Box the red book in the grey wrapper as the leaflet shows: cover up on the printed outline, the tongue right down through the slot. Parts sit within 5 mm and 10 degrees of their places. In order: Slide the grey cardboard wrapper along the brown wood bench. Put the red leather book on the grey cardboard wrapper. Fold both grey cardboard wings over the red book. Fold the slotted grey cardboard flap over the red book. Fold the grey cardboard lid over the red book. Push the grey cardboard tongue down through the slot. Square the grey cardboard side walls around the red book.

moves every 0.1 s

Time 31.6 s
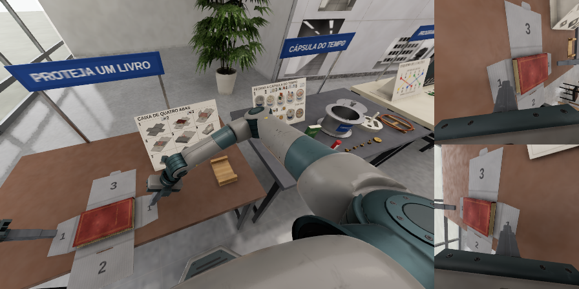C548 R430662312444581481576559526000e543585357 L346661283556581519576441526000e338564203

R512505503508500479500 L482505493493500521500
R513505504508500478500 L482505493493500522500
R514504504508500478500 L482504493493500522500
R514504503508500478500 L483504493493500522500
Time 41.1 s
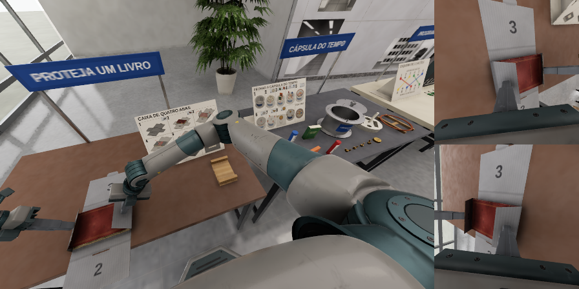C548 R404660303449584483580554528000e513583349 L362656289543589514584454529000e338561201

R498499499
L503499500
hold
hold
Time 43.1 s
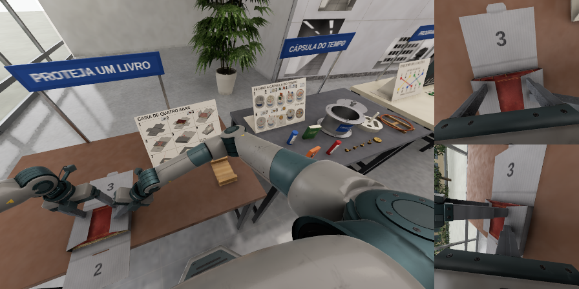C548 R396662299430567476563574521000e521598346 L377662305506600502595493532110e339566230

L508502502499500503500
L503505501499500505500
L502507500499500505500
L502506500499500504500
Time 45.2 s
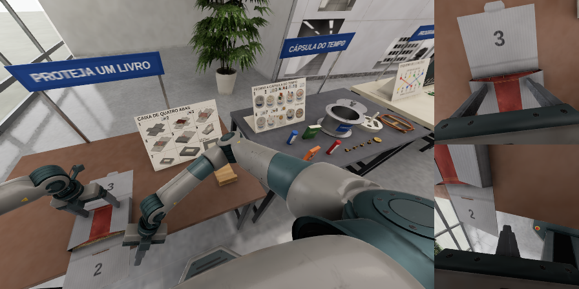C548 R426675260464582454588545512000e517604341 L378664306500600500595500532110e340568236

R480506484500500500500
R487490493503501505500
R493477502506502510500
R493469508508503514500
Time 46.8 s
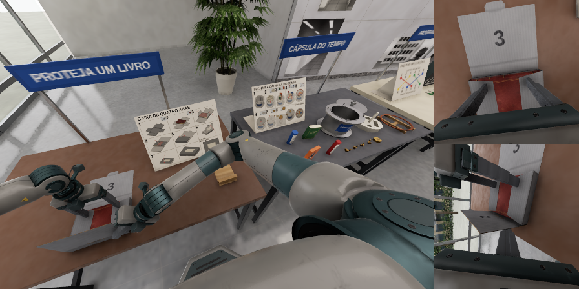C548 R407656280428564475561576521000e525603345 L378664306500600500595500531110e340568236

R493508512e496492503 L501502499
R496508510 L501501500500498500500
R498508509 L499493504500492500500
R499507505 L496484512500484500487
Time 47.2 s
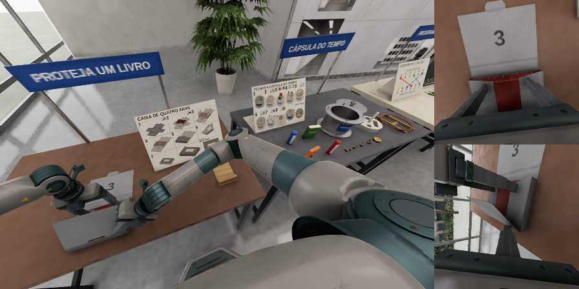C548 R405658285428564475560577521000e525601346 L378664306500600500594500533110e340568236

R500507503 L491477528500478500500e503492519
R500506501 L486477543500476500480e506493530
R501508501 L482486555500475500500e510496541
R501509500 L479495562500476500481
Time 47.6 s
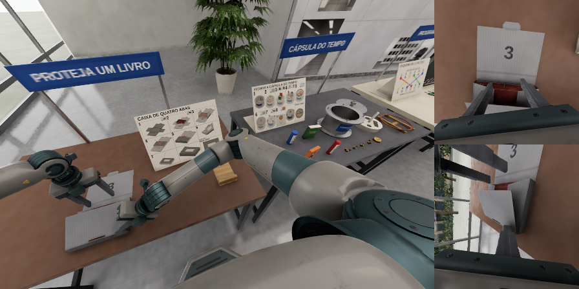C548 R405660286427564475561577521000e525602346 L374657318500600500583500556078e341565243

R501508500 L478501564500476500500
L478503564500476500482
L478504564501476501500
L479505561501474501500
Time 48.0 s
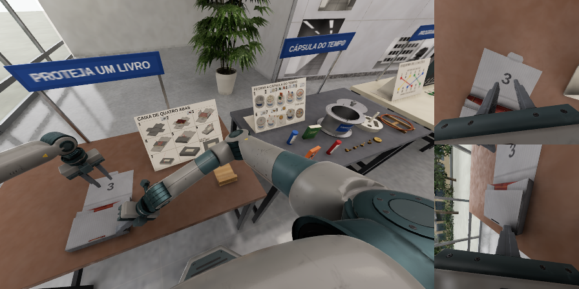C548 R405661286427564475560577521000e525603345 L367658339501600499564500577041e348568259

L485504543501467501500
L492502523501458501500
L498500507501452501500
L499500503500450501494
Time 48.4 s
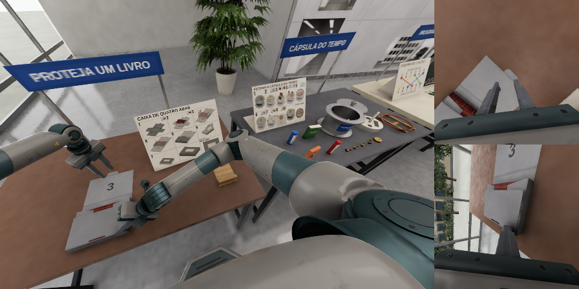C548 R405661285427564475560577521000e525603345 L363659350501600500526500597041e353570268

L494507518500457501500
L488515536500465501500
L486520545500472500500
L487521541500476501500
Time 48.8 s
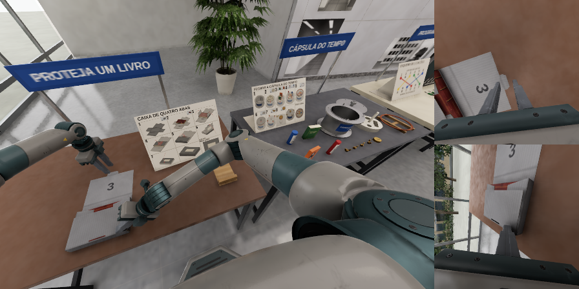C548 R405661286427564475560577521000e525603345 L360663359501600500482501598035e359573277

L492520526501483501500
L496518512503491502500
L499515503
L500511500
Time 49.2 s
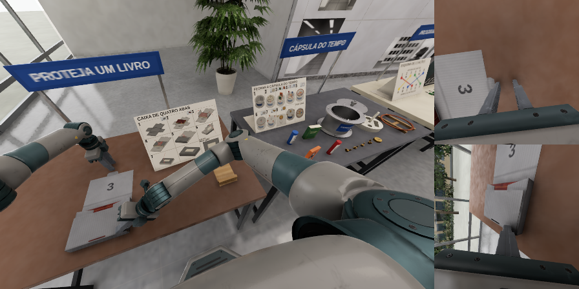C548 R404661285427564475560577521000e525603345 L358670366500600501467499594035e366578283

L501506500
L501502500
hold
hold
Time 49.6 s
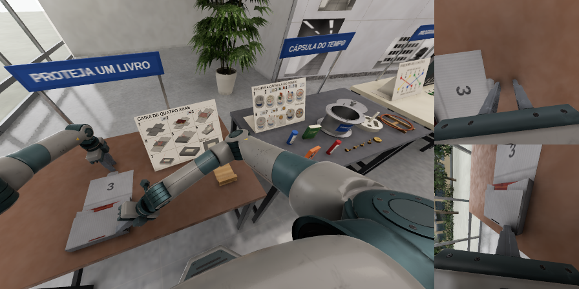C548 R404661286427564475560577521000e525603345 L357671366500600501467499594035e366578284

L503502498500501500500
R502504498 L505501497501502500500
L506501495
L506501494501502500500
L505501494
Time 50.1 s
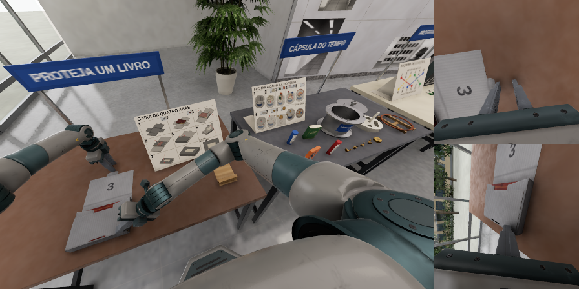C548 R405661286427564475560577521000e525603345 L358671365499600502469498595034e365578282

L504500495
L504499496
L503497496e501497504
L503495496
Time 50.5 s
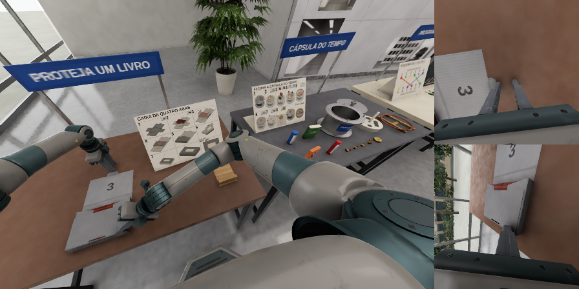C548 R405661285427564475560577521000e526603345 L359671364499600503469497595034e364578281

R501504499 L503492495
L503492494
L504492493
L504492491
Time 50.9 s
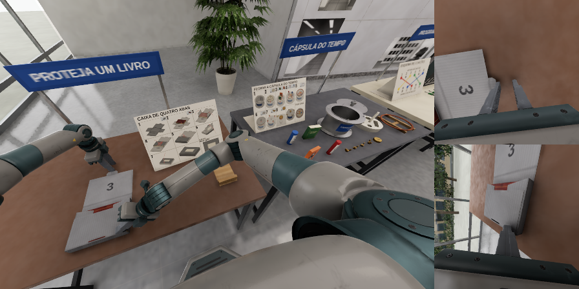C548 R405661285427564475560577521000e525603345 L359669364499600503469497595034e362576279

L505492490
L505494488
L506496487
L506499485
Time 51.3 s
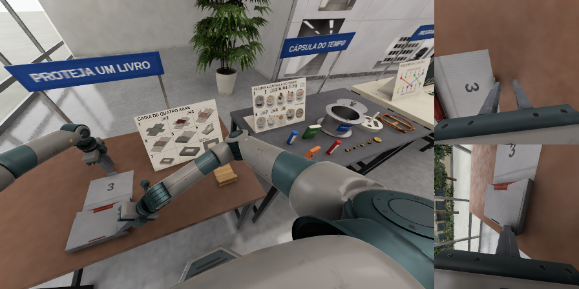C548 R404661285427564475560577521000e525603345 L360666361499600503469497595035e360574277

L507500483
L507499482
L507498481
L506501484
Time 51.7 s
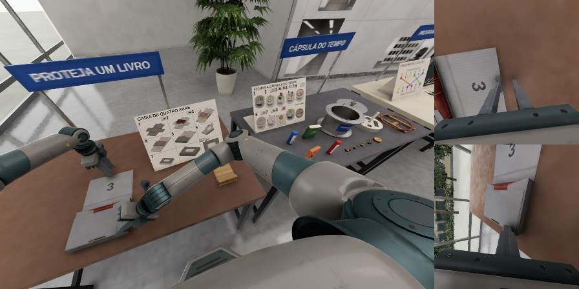C548 R404661285427564475560577521000e525603345 L362667355499600502469497595035e356574272

L504504488
L503508494
L501509497
L501507499
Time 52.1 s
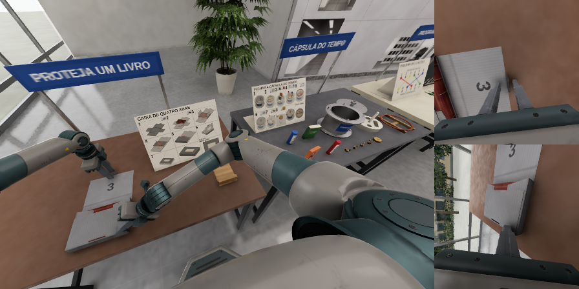C548 R404661285427564475560577521000e525603345 L363669353500600502469498595035e355575270

hold
hold
hold
L501499500500500500465
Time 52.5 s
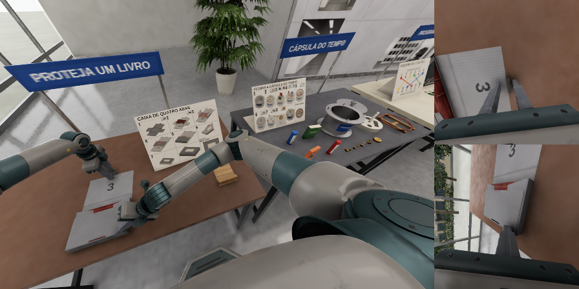C548 R404661285427564475560577521000e525603345 L363670353500600502469498595035e355575270

hold
hold
hold
L501499499
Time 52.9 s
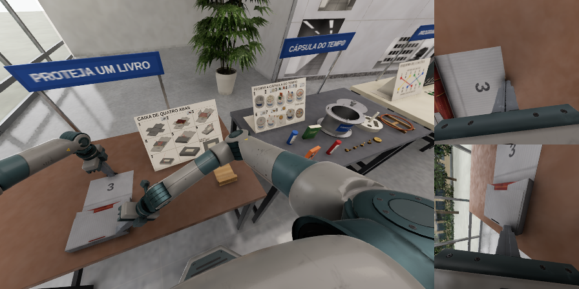C548 R404661285427564474560577521000e525603345 L363670353500600502469498595000e356575271

L501494499498500500500
L501487499
L502477497497500500500
L502469495
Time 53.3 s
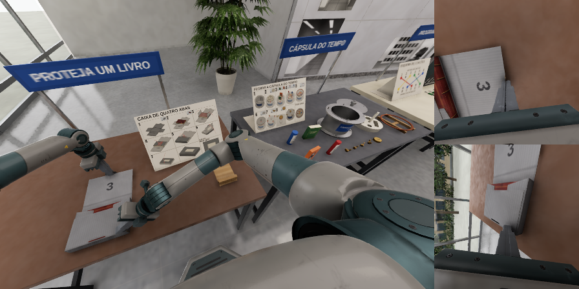C548 R405661285427564474560577521000e525603345 L363665353500600500469500595000e356574271

L504460491
L505453486
L508448479
L510447472
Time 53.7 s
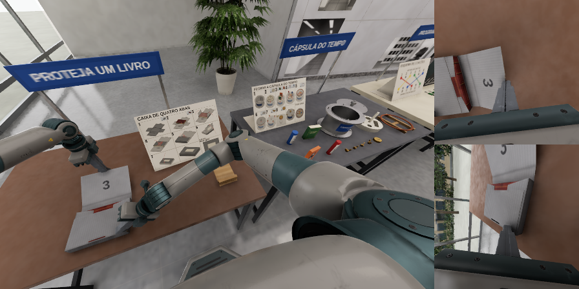C548 R405661285427564474560577521000e525603345 L364650348500600500469500595000e351567267

L513448465
L515451458
L517455452e482477462
L518461447e483480459
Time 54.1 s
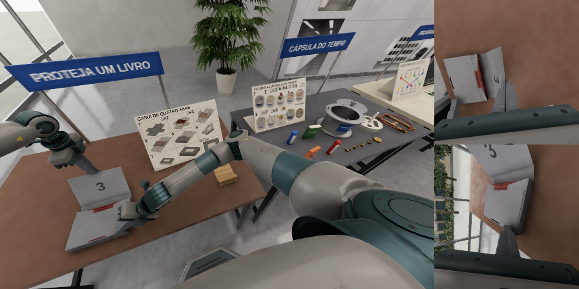C548 R405661285427564474560577521000e525603345 L369635335500600500469500595000e345559255

L520469443e485484459
L521476441e486489456
L521485440e488494456
L520492442e491498460
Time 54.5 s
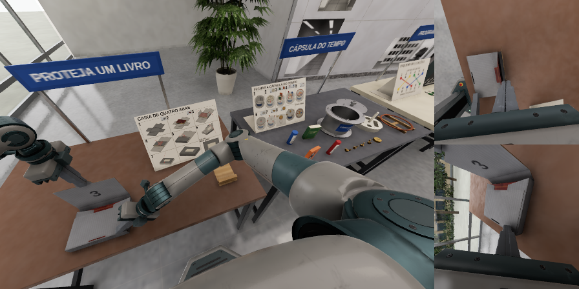C548 R405661286427564475560577521000e525603345 L374628318499600500470499595000e340554240

L515497458e494498472
hold
hold
hold
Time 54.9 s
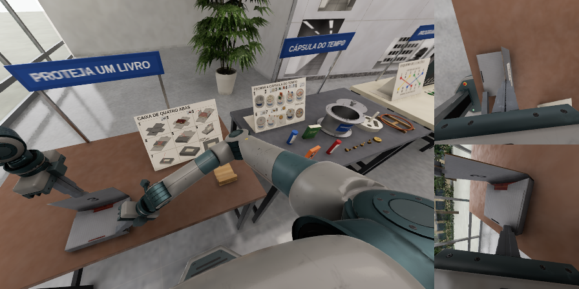C548 R405661286427564475560577521000e525602346 L378627308500600500470500595000e338553233

hold
hold
L501499499500500500530
hold
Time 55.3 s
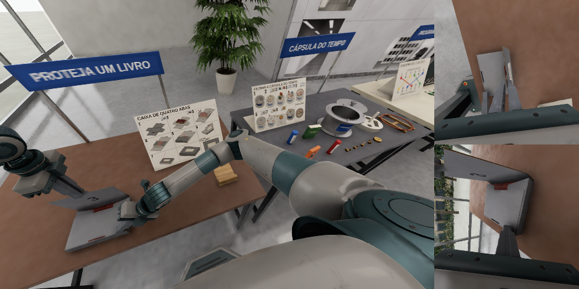C548 R405661286427564475560577521000e525602345 L378627307500600499470500595024e338553233

hold
hold
L501501500500500500520
L501512498
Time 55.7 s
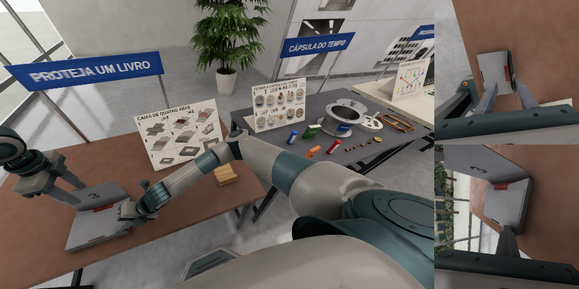C548 R404661286427564475560577521000e525602345 L378627307500600500470500595050e338553233

L502525496500500500525
L504539490
L507548482500500500529
L510548471
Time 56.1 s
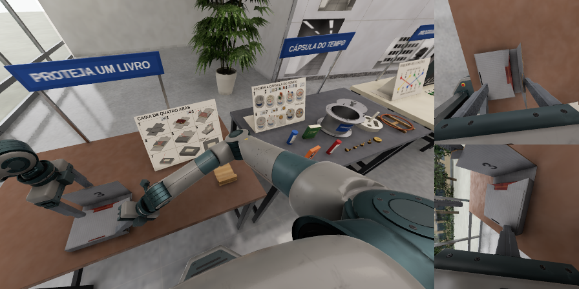C548 R404661286427564475560577521000e525603346 L378639304500600500469500595105e338557232

L514545459500500500514
L514537459505500501500
L513533462511500503500
L510531472516500505500
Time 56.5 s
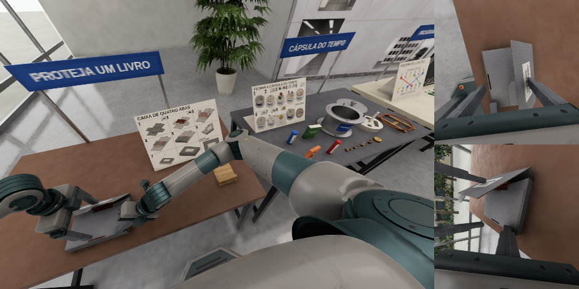C548 R404661286427564474560577521000e525602345 L382650293498600505470495595118e337563221

L507528483518500506500
L505522492516500505500e501506476
R502503500 L503516497513500504493
R505501501500502499500 L501509501510500503500
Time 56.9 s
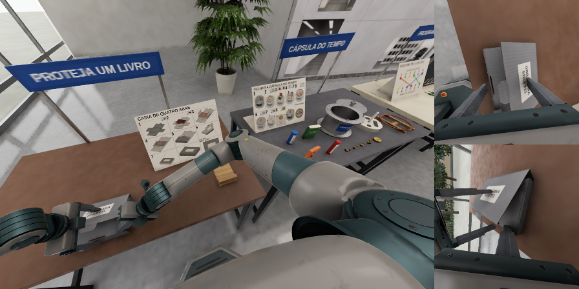C548 R404661286427564475560577521000e525603346 L383660289492596525470474592111e338566212

R510497503 L500505503508500502493
R524493514 L500502503505500502500
R535490527
R528491545500501500500
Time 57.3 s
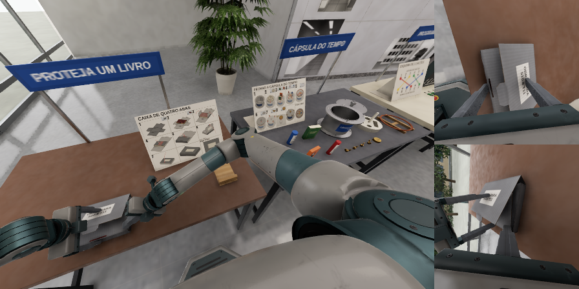C548 R412659291427564476561576520000e532602348 L384661290490595530471468590105e338567210

R510494556e515459524
R488495561e492448521
R475495561
R464495557 L501500499
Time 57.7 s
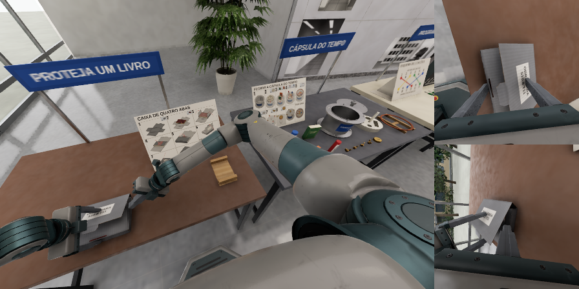C548 R409658310427564476561577519000e533587355 L383661290490595530471468590105e338567210

R457499552 L501501498500500500495
R452505539 L502501497
R450510528e402427467
R451514516e405450456 L502500497499500499497
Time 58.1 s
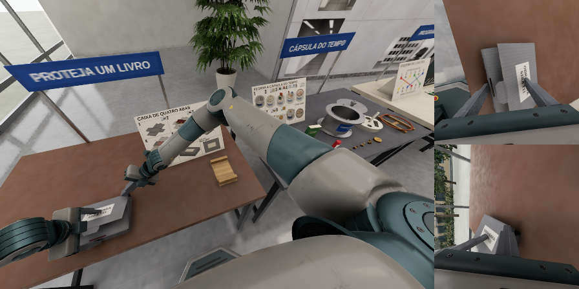C548 R393661323427564476561577519000e510565352 L384661289490595530471468590097e338567209

R452518501e423483454 L502500496
R458520487e449512462 L502500496499500500495
R473516478e474524478 L503500498499500500500
R487511473e494526492 L503500502500500500496
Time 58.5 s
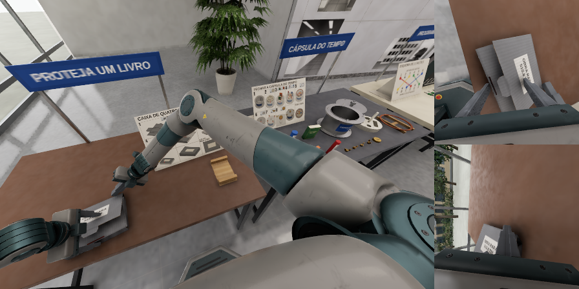C548 R380664324427564478561577520000e491561341 L384661287490596528470471591094e338567209

R498508473e504522500
R500507472e504518500 L502500504499501499500
Re499512497 L503497498492502497500
L504494493485502494507
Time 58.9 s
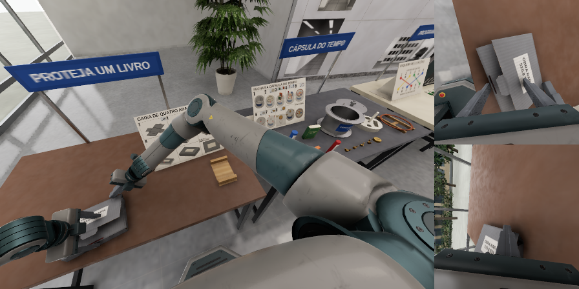C548 R379664321426564479561577521000e494566343 L384661286492597523469476592093e337567210

L505492491479502492500
L504490492478501492496
L506491493480501493500
L505492494483501494493
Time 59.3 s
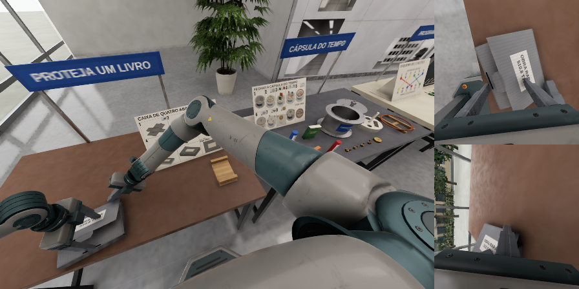C548 R379665317426563476560577520000e494567342 L385658284500600501469499595094e338565217

L505494494485501495500
L503496495487501496490
L502498499490500497500
L500502501495500499484
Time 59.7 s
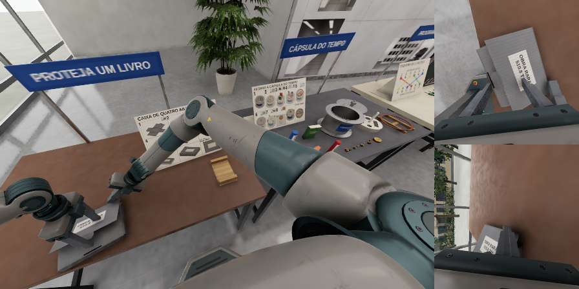C548 R379665317427563476560577519000e493566342 L385656284504599489469512594072e338565223

L500506502504500502500
L500509499512501505495
L500511499517501506500
L501511498516501506500
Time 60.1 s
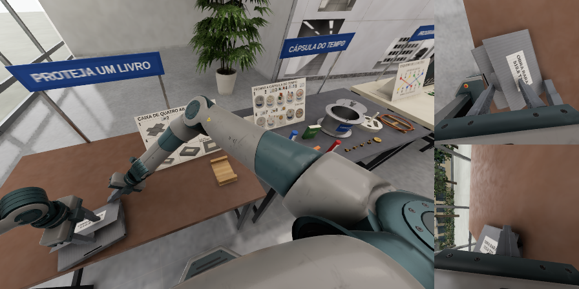C548 R379665317426563476560577520000e493566342 L385657285499600504469496595066e337565219

L501508498510500504500
hold
hold
hold
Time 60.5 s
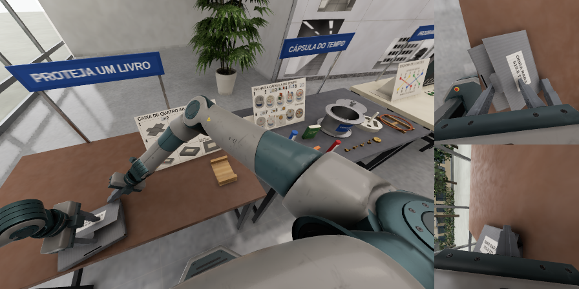C548 R379665317427563476560577519000e493566342 L385658285496599512469487594066e337566214

hold
R504499499
R503494500
R501490504 L501503497
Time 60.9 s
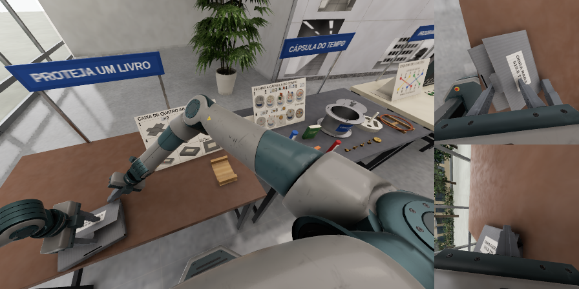C548 R380664317427564476561577520000e493566342 L385658285496599512469488594066e338565214

R498488507 L501502497
R497490507
hold
hold
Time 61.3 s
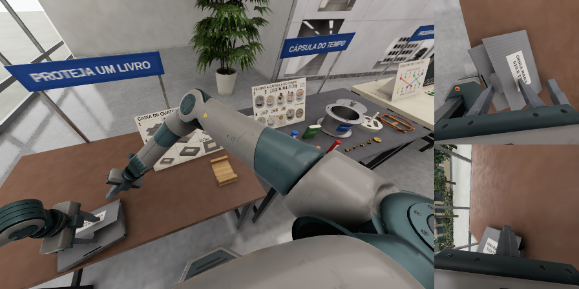C548 R379661319427564476561577520000e491561341 L385658285497599511469488594066e338565213

R501499499
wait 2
L501502498
hold
R501500498
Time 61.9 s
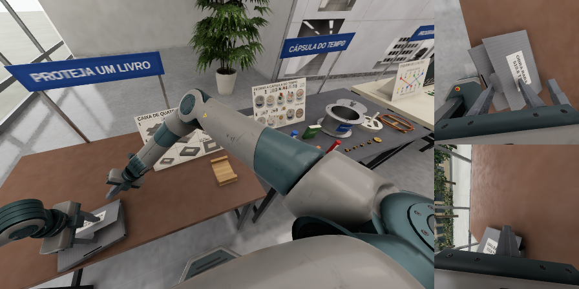C548 R379661319427564476561577519000e491561341 L385658285497599511469488594067e338565214

hold
hold
hold
R502499499
R503499501 L502502500498501500500 B500500501
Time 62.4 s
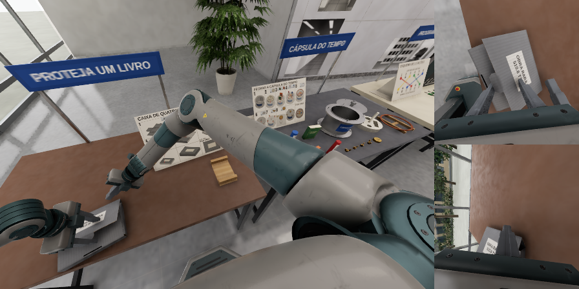C548 R378662319427564476561577519000e491561341 L385658285497599511469488594067e338565214

R505499503500501500500 L503502502e499499509 B500500504
R507499507500502500500 L505502505499502500500 B500500507
R509499509500503500500 L506502508499503500500 B500500510
R512499513500503500500 L508502510499503500500 B500500513
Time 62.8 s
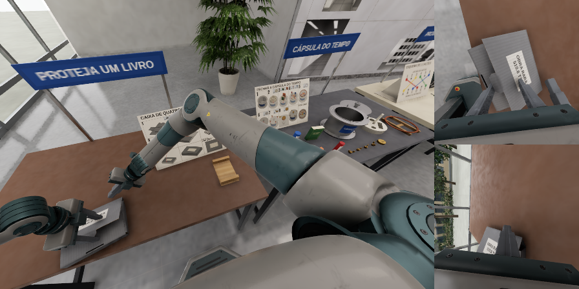C548 R380662321427564478562577518000e494561342 L387658287497599512471488595067e338565217

R515499515500503500500 L509502512498504500500 B500500516
R517499517501504500500 L510502514498504500500 B500500518
R519499519500505500500 L512502517498505501500 B500500520
R521499520500505500500 L513502519498505501500 B500500521
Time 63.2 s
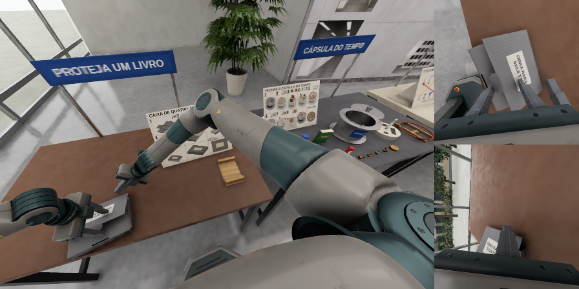C548 R386662327426565481563576515000e501564347 L390658293498599511476488596067e338567224

R522499522500505500500 L515502520498505501500 B500500523
R524500523500506500500 L516502521499506500500 B500500524
R524499523500506500500 L516502521499506500500 B500500524
R525499523500506501500 L516502521499506501500e507504534 B500500524
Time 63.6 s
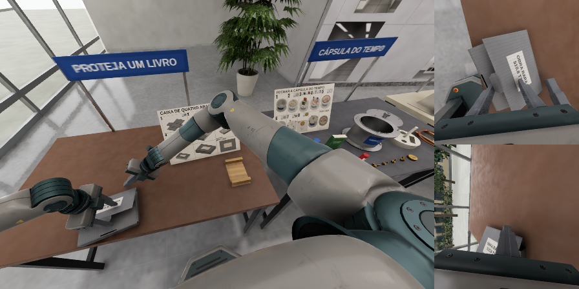C548 R393661335425565486564576511000e512568352 L395658300499599512483488598067e340569233

R525498522500506501500 L517502520498506501500 B500500524
R526500521500506500500 L517502520498505501500 B500500523
R525499520500506500500 L517502519498505501500 B500500522
R523500518500505500500 L516502517499505500500 B500500521
